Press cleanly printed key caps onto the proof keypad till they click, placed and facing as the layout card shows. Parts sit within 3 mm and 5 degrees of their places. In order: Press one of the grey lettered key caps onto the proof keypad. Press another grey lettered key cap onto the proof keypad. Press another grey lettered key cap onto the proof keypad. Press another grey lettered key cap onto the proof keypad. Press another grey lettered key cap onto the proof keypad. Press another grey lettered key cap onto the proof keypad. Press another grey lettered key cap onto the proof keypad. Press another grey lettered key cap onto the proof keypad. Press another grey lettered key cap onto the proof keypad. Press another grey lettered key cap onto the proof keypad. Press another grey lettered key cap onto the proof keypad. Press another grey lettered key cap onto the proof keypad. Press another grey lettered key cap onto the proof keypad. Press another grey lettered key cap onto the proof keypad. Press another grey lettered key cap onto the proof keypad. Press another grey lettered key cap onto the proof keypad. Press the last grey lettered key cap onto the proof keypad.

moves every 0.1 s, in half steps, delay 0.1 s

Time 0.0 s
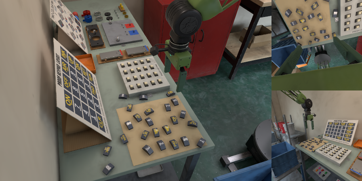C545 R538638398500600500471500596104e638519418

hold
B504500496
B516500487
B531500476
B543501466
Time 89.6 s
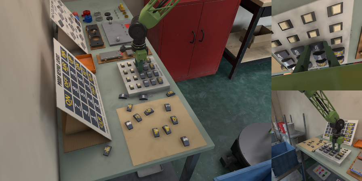C545 R507685471500600500471500596040e587540459

R500506500500500500500
R500496500
R500494500
hold
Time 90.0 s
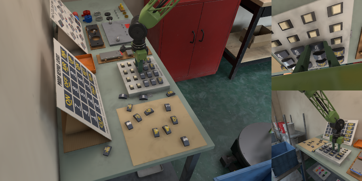C545 R507685471500600500471500596040e587540459

hold
R500500500
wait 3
R500500500500500500510
R500500500500500500506
hold
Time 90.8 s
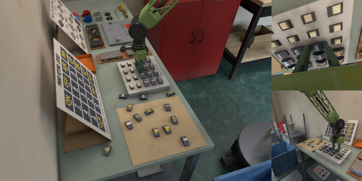C545 R507685471500600500471500596045e587540459

hold
R500494500
R500478500
R502468498
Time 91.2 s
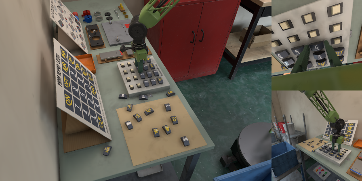C545 R507684471500600500471500596046e587540459

R504468496500504500500
R511478487500514500500
R531488469500532500500
R551494449500550500500
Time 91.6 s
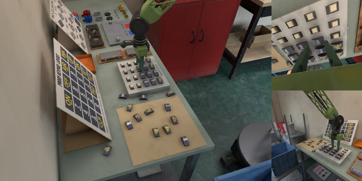C545 R509678469500600500479500598046e590535458

R564498436500562500500
R569500430500570500500
R571500428500572500500
R571502426500572500500
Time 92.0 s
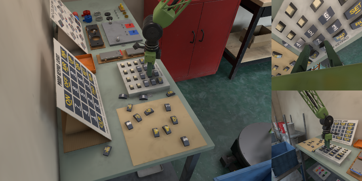C545 R523678455500600500527500596046e595526450

R571510428498572500500
R569520430498570500500
R564530436500564498500
R558536441500558498500
